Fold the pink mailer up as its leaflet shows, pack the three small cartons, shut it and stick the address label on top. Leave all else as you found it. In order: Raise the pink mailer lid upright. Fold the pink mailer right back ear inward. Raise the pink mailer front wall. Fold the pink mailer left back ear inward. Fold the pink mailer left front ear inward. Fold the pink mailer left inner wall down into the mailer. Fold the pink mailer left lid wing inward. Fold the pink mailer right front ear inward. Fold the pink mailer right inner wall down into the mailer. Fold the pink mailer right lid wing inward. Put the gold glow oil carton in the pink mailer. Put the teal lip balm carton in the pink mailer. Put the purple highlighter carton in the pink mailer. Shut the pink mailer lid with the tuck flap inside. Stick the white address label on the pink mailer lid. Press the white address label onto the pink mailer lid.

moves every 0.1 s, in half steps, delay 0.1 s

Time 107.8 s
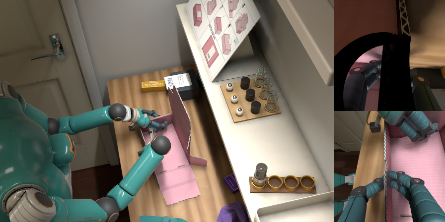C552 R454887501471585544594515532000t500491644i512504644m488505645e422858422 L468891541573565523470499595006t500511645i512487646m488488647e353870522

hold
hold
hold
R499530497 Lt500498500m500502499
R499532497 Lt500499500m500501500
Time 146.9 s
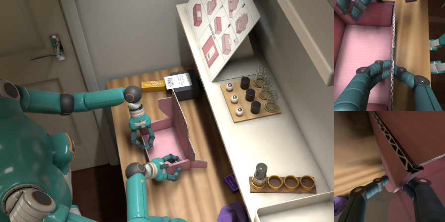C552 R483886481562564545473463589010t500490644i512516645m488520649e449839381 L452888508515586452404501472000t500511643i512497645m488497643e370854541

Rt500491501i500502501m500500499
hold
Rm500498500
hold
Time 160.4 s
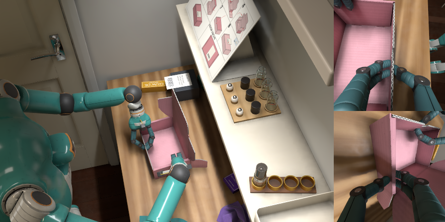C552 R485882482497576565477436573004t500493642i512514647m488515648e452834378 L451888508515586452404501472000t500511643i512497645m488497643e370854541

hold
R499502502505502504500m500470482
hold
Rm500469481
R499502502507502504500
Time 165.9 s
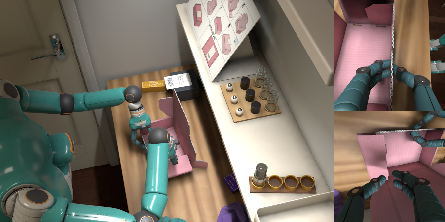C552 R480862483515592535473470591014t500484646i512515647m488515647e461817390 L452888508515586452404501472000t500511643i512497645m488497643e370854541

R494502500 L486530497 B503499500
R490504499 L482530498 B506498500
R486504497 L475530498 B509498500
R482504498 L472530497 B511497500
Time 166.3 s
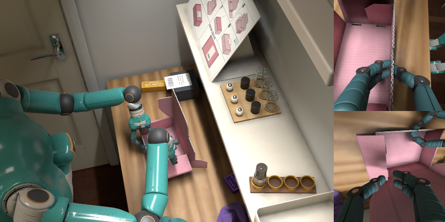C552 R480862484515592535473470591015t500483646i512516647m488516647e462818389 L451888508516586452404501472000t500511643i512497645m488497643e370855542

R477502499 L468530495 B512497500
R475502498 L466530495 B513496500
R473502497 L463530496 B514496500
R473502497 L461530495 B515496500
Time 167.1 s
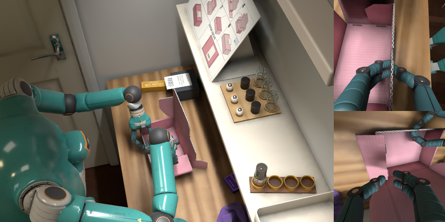C552 R480862484515592535473470591016t500483646i512516647m488516647e473820389 L452888508515586452404501472000t500511643i512497645m488497643e371859545

R484502499 L476530496 B509498500
R487502500 L480530497 B507498500
R494502500 L485530499 B504499500
R497502501 L490530499
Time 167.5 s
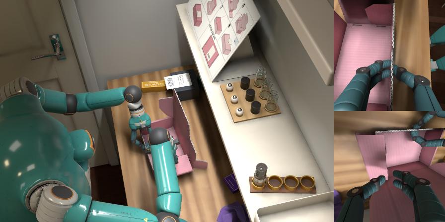C552 R480862484515592535473470591016t500483646i512516647m488516647e477820389 L452888508515586452404501472000t500511643i512497645m488497643e372860546

hold
hold
hold
R502502501
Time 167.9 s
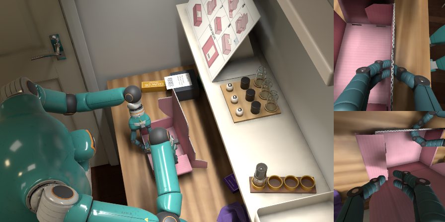C552 R480862484515592535473470591016t500483646i512516647m488516647e477820389 L451888508516586452404501472000t500511643i512497645m488497643e372860546

hold
hold
R497504514496528511500t500501500i500499500m500499500 L502500501500500500500
R493506525490558522500
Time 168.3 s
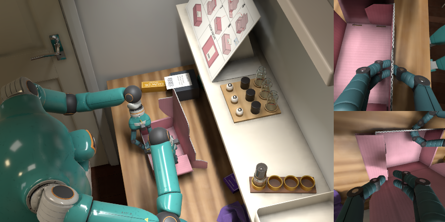C552 R480862484515592535473470591016t500483646i512516647m488516647e477820389 L451888508516586452404501472000t500511643i512497645m488497643e372860546

R494510530487570525500m500499500 L502504501
R496514524490570524500t500502500m500499500
R497522516490570524500i500498500m500498500
R500528513490568524500i500499500
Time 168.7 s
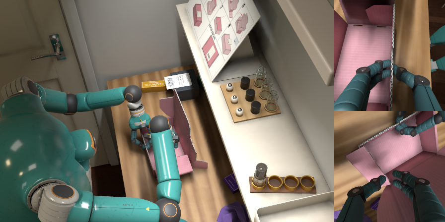C552 R479864489512597521522477595013t500484646i512515647m488515647e476823403 L452887508516586452404502472000t500511644i512497646m488497644e372860546

R500538513491554520500i500498500
R499550510495538513500i500499500
R500560506498524506500
R502564501502516501500
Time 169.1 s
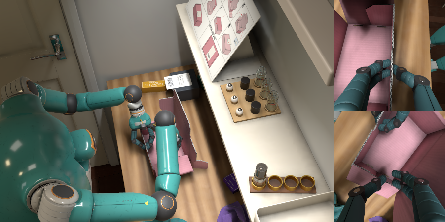C552 R478871491504599512560488579010t500485646i512513647m488513647e473827410 L452887508516586452404502472000t500511644i512497646m488497644e372860546

R512550479506514500500
R520532454510516501500
R527526440518522508500
R526530437528526518500t500499500i500502500m500501500
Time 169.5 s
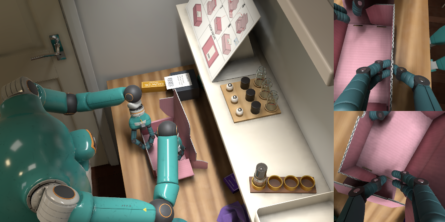C552 R481881487505599515569486571010t500486646i512513647m488513647e471833404 L452887508516586452404502472000t500511644i512497646m488497644e372860546

R523530446533526522500
R519528462533524520500t500496500i500504500m500504500
R517526474533522516500t500495499
R515526480531520513500t500495499i500503500m500503500
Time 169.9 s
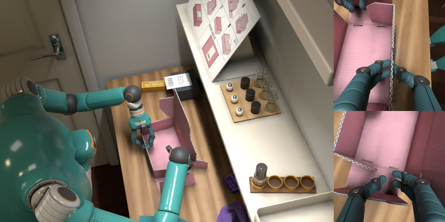C552 R486886477496593536584483552013t500484646i512515647m488515647e465841385 L452887508516586452404502472000t500511644i512497646m488497644e372860546

R515524482532520511500t500495500i500504500m500504500
R516522484533522509500t500495500i500504500m500505500
R515518488533522509500t500494500i500505500m500505500
R511514491531520509500t500494500i500504500m500505500
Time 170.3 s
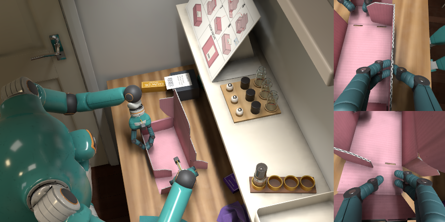C552 R490891473496582558592481534024t500478645i512519647m488519647e457848374 L452887508516586452404502472000t500511644i512497646m488497644e372860546

R510510495523512506500t500493500i500505500m500505500
R511508499514504503500i500505500m500505500
R512504502510500501500i500505500m500506499
R510506501508500501500t500497500i500506500m500507499
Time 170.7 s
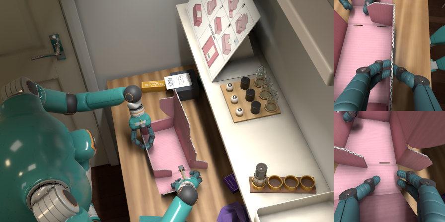C552 R492892472498570571596480522037t500470645i512525647m488525647e450852369 L452887508516586452404502472000t500511644i512497646m488497644e372860546

R510506501508500501500t500497500i500505500m500505500
R510506501508500501500t500495500i500505500m500505500
R510508501508500501500t500495501i500505500
R510508501508500501500t500495500i500505500m500505500
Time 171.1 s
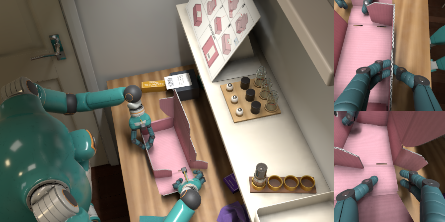C552 R494892472498565576596480520048t500465645i512531647m488532646e449853370 L452887508516586452404502472000t500511644i512497646m488497644e372860546

R510508501508498501500t500495500i500505500m500504500
R512508502507498498500t500495500i500505500m500505500
R512508502507500498500t500495500i500505500m500505500
R512508502507500498500t500495500i500505500m500506500
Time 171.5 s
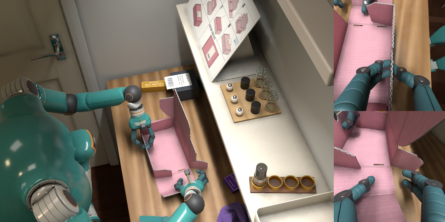C552 R497892473496560580596480519061t500458645i512537647m488536646e449854370 L452887508516586452404502472000t500511644i512497646m488497644e372860546

R511510504509500499500t500496501i500505500
R511508504509500499500t500496501i500506500m500506500
R511508504507498498500
R511508504505496498500t500497500i500506500m500506500
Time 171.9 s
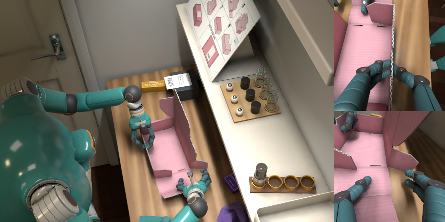C552 R499892473496554584597481517074t500451645i512542647m488542646e448855372 L452887508516586452404502472000t500511644i512497646m488497644e372860546

R513510506504494499500
R513510506503494499500t500498500i500505500m500505500
R514508507503492499500i500504500m500504500
R514508507503492499500t500501501i500504500m500504500
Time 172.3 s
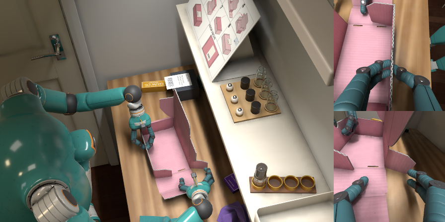C552 R501892474492551586596482520087t500444645i512548647m488548646e449855375 L452887508516586452404502472000t500511644i512497646m488497644e372860546

R514508509503492499500t500501501i500504500m500504500
R512508508503492499500t500502501i500504500m500504500
R514506509503492499500t500502501i500505500m500505500
R514506509503492499500
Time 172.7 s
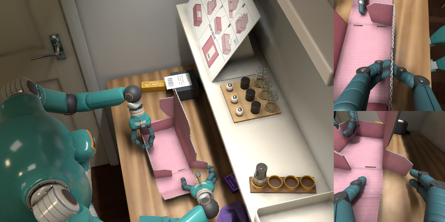C552 R503892475486548586595483525096t500439645i512553647m488553647e453854380 L452887508516586452404502472000t500511644i512497646m488497644e372860546

R513506511503492499500t500500501i500505500m500505500
R511504510503492499500
R506504506
R503504503
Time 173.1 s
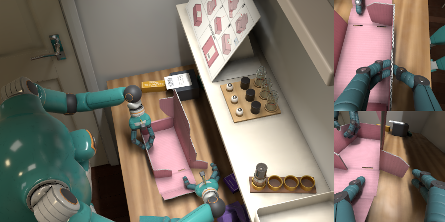C552 R506892477480546587594484530104t500437645i512558647m488558647e456852386 L452887508516586452404502472000t500511644i512497646m488497644e372860546

hold
hold
R498502525499490504500t500505501m500499500 L500512500
R494500542499482508500t500511501i500496501m500495501 L500518500
R491498544499480508500t500519501i500489501m500488501 L499524502
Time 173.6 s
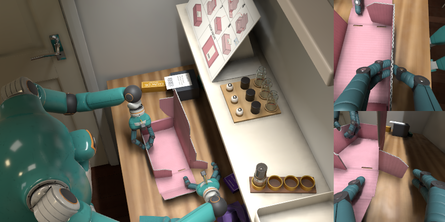C552 R506892479477546586593485532104t500438646i512559647m488559647e458850389 L452888508516586452404502472000t500511644i512497646m488497644e372860546

R493500527498484506500t500518500i500487501m500487501 L497530501
R495498515499490502500t500521499i500484500m500484500 L497530501
R496500507500494500500t500516498i500486499m500486499
R496500501499494497500t500515497i500486498m500486498
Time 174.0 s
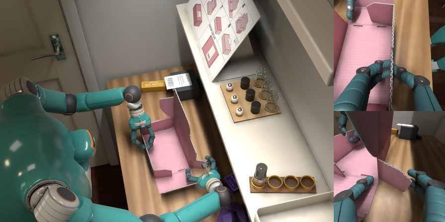C552 R503891485466545582590489543068t500460646i512546648m488545648e462845400 L452888508517586451404502472000t500511643i512497646m488497643e371860546

R496500501499494497500i500489498m500489498
R496498501501496498500t500484501i500507500m500508500
R496500501501498498500t500486502i500503501m500504501
R496500492500502494500t500479500i500509500m500510500
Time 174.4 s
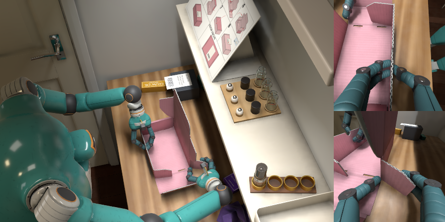C552 R502891485463546581588489547047t500470645i512534646m488533646e463845400 L452888508516585451404502472000t500511643i512497645m488497643e371860546

R494502485499508489500t500489500i500502500m500502500
R495504473500514483500e472530423
R492504463498518480500t500501500i500499500m500499500e462532409 L499528502
R483506456495524479500t500505500e450532398
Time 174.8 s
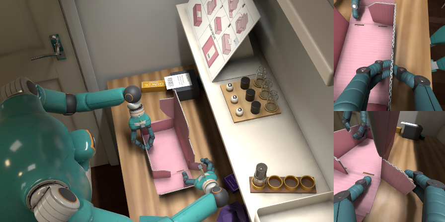C552 R501892482469549582588482544072t500451646i512540647m488541647e460849392 L452888508516586451404502472000t500511643i512498645m488497643e371860546

R475508457491528478500t500506500
R478510471493520485500t500505500
R489512488498508493500t500501500i500497500m500497500
Rt500505499i500491499m500491499
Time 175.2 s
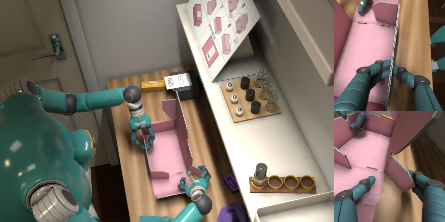C552 R498891474489555583591472531061t500461645i512540647m488540647e451853374 L452888508516586451404502472000t500511643i512498645m488496644e371860546

R501510498t500505499i500491499m500490499
Rt500502500i500495499m500494500
Rt500503500i500495500m500495500
R502508501
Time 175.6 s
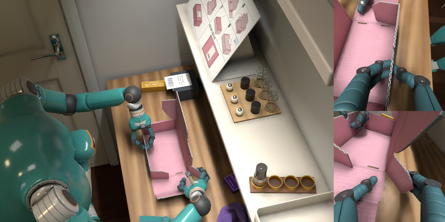C552 R497892474489555583591472531049t500465644i512532646m488532646e451853374 L452888508516586451404502472000t500511643i512498645m488496644e372860546

R501508498499506497500
R494508492499516496500t500500501i500502500m500501500
R486506485499522491500t500499501i500504500m500503500
R482506483499524489500t500497501i500505500m500504500
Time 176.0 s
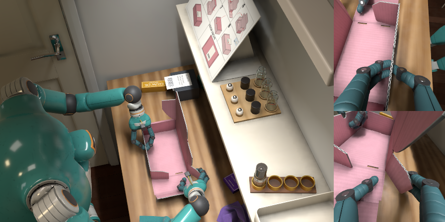C552 R497892473493556583592471527044t500468644i512529646m488530646e449854371 L452888508516586451404502472000t500511643i512498645m488496644e371860546

R480506485498522489500t500498501i500501500m500500501
R480508485498518489500
R479506487496514488500t500500501i500500501m500495500
R481506489496510488500t500503500i500496500
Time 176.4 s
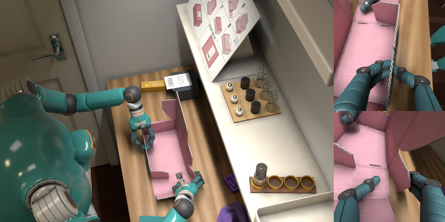C552 R494891470511556582592464513043t500472644i512533646m488532647e442856364 L452888508516586451404502472000t500511643i512498645m488496644e371860546

R480506491494506485500t500511497i500489498m500491498
R479506493494502485500t500518494i500482496m500486496
R483502494494500487500t500514495
Rt500509498i500489498m500490498
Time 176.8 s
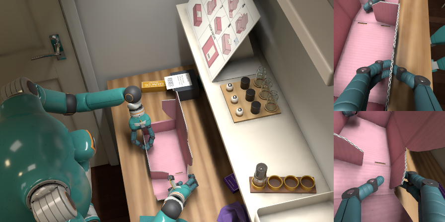C552 R490892468520558579589455510023t500483642i512524645m488523645e436858360 L452888508516586451404502472000t500511643i512498645m488496644e372860546

Rt500499502i500496500m500498501
Rt500495504i500499501m500503503
hold
hold
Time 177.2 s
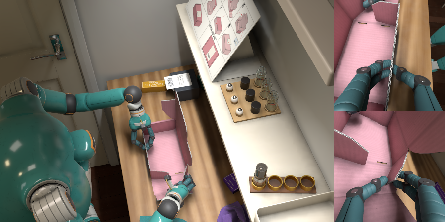C552 R489892467522559578588453510013t500487642i512519645m488516644e435859360 L452888508516586451404502472000t500511643i512498645m488496644e372860546

Rt500499501
hold
R497500501494494506500t500499500
R491496497482484521500t500494501i500503501m500504501
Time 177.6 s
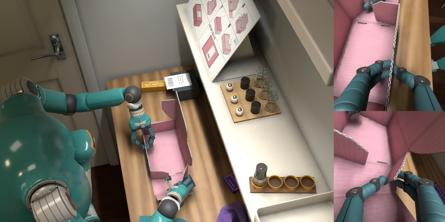C552 R489892467522558578588453511017t500484644i512519645m488519646e435859360 L452888508516586451404502472000t500511643i512498645m488496644e371860546

R487492495470472532500t500489501i500507501m500508501
R485488501462462531500t500488501i500508500m500509500
R485486506462464525500t500493501i500505500m500505500
R490488505468482521500
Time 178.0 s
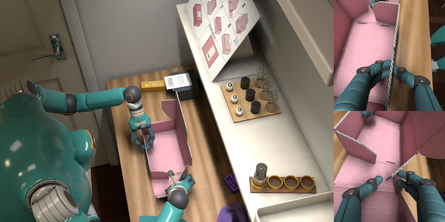C552 R485890467496574567590474535033t500475645i512525646m488525647e449850364 L452888508516586451404502472000t500511643i512498645m488496644e371860546

R491494507477510517500t500501500
R491498514489542513500t500505499i500497500m500497500
R492498523497564509500t500510497i500492498m500493498
R491498533500572506500t500515495i500488497m500488497
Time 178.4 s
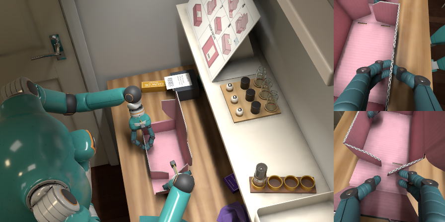C552 R482888468489584554594492533036t500474645i512528646m488526646e456847370 L452888508516586451404502472000t500511643i512498645m488496644e371860546

R488498540500572506500t500515495i500487497m500487497
R483500543500572506500t500506498i500493499m500494499
R486500542500566506500t500499501i500498500m500501501
R488500540498552506500t500500501i500497500m500501501
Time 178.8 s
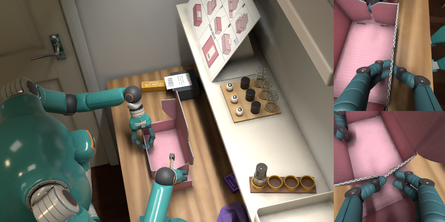C552 R480888475513584552598497481013t500486642i512519645m488514644e449856375 L452888508516586451404502472000t500511643i512498645m488496644e372860546

R493502538496534505500t500500501m500502501
R499502534496514505500t500500501i500498500
R505502535495500502500t500501500i500497500m500499500
R511502542495494502500t500502500i500497500m500498500
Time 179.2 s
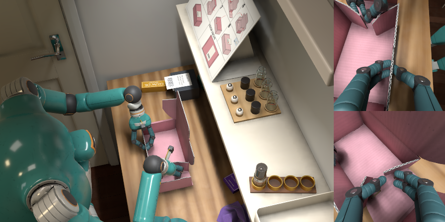C552 R478888482523586546590500455015t500485643i512518645m488516645e446860387 L452888508517586451404502472000t500511643i512498645m488496644e372860546

R513502543492492504500t500503500i500496500m500497500
R512500534487494506500t500504499i500496499m500497499
R504488520482498509500t500505499i500495499m500496499e531472545
R490466505475502510500t500494502i500503502m500503502
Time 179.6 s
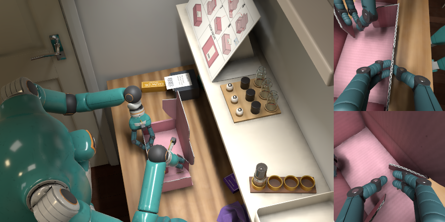C552 R480888490519589541591500459009t500488643i512514645m488513645e450857397 L452888508517586451404502472000t500511643i512498645m488496644e372860546

R482448498473510512500t500491503i500507503m500506503
R483436507477518511500i500508503m500506502
R488426511486532510500t500495501i500507501m500505500e535454552
R490418503494550506500i500503500m500503500e546442533
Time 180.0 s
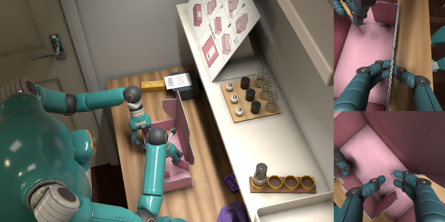C552 R476878491513596525589499454019t500482645i512518647m488517647e456850408 L452888508517586451404502472000t500511643i512498645m488496644e371860546

R494432494497548501500t500498500i500500499e539450516
R497464497500528500500e519474507
hold
R504502501
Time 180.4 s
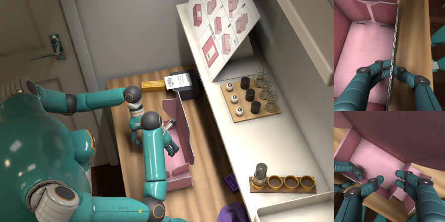C552 R474864490517597517572500430024t500479645i512520647m488520647e464841413 L452888508517586451404502472000t500511643i512498645m488496644e371860546

hold
hold
R506502451506486489500m500501500e526486424
R509506401510472476500t500499500i500501500e536478352
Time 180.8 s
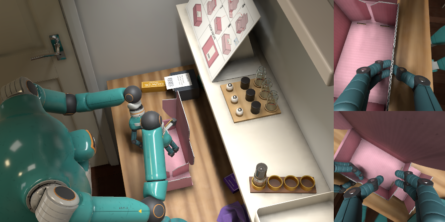C552 R475864490517597517571500430024t500479645i512520647m488520647e464841413 L452888508517586451404502472000t500511643i512498645m488496644e371860546

R509510382512468472500e514486329
R509516393513468475500t500499500m500501500e485496336
R514528403514466473500i500501500m500501500
R520544412512466472500t500499500i500501500m500501500
